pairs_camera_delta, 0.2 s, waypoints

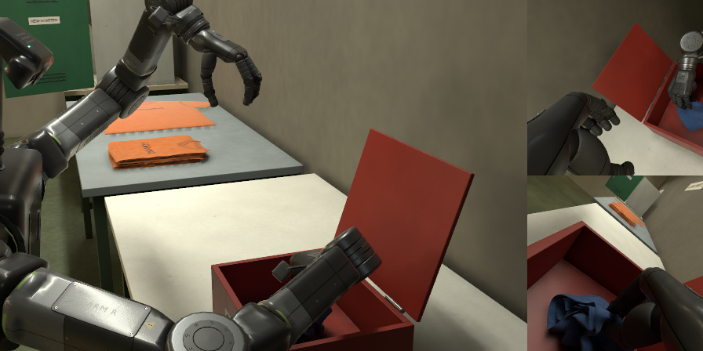R 67 227 1119, -9 83 56, -31 -55 77, 3, tips 15 33 125, 20 52 126, 4 51 126, -13 48 122, -27 49 109. L -64 -148 1203, 11 96 27, -96 3 28, 52, tips 15 -13 124, 21 -80 125, 4 -81 125, -13 -80 122, -28 -83 109. Base. Camera 620, -1 -95 -30

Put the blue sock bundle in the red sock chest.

R: position x=+6 y=+24 z=-9 rotation rx=+0.9 ry=+0.0 rz=+0.0 grip=-3 thumb thumb_x=+2 thumb_y=+23 thumb_z=-8 index index_x=-1 index_y=-13 index_z=-5 middle middle_x=+0 middle_y=-7 middle_z=-4 ring ring_x=+0 ring_y=-1 ring_z=+0 little little_x=+0 little_y=+0 little_z=+0 | L: position x=+0 y=+0 z=+0 grip=-1 thumb thumb_x=+0 thumb_y=+0 thumb_z=+0 index index_x=+0 index_y=+0 index_z=+0 ring ring_x=+0 ring_y=+0 ring_z=+0 little little_x=+0 little_y=+1 little_z=+0 | base forward=+0 left=+0 turn_left=+0.0
